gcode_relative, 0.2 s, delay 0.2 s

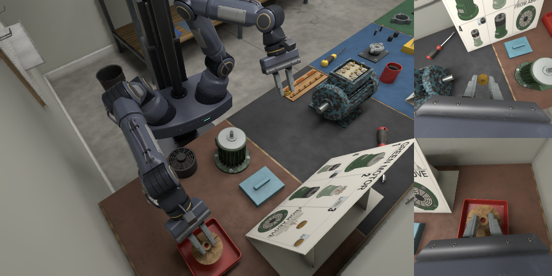R 768 -207 84, 59 19 -79, 31 -95 0, 25. L 494 230 225, 53 3 -85, -18 -97 -15, 25. Base. Camera 976 -234 795, -59 21 -78, 43 90 -9

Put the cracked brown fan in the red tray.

T1 G91 G1 X-0.4 Y0.4 Z-15.3 A0.0 B0.0 C0.0 S1.1
T2 G91 G1 X0.0 Y0.0 Z0.0 A0.0 B0.0 C0.0 S16.8
